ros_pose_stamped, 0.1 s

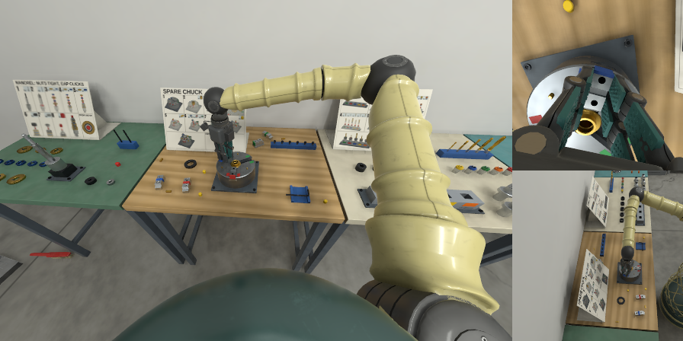R 706 -40 956, 0 1 -100, 66 -75 -1, 22. Base. Head -15 45. Camera 129 -22 1425, 68 -18 -71, -26 -97 0
pose: {position: {x: 0.7064, y: -0.0397, z: 0.9565}, orientation: {x: -0.935, y: -0.353, z: -0.002, w: 0.004}}
gripper: {position: 0.0218}
base: {forward: 0.0000, left: 0.0000, turn_left: 0.000}
head: {pan: -0.261, tilt: 0.785}

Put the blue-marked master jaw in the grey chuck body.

pose: {position: {x: 0.7066, y: -0.0400, z: 0.9562}, orientation: {x: -0.935, y: -0.354, z: -0.002, w: 0.003}}
gripper: {position: 0.0360}
base: {forward: 0.0001, left: 0.0000, turn_left: 0.000}
head: {pan: -0.259, tilt: 0.784}
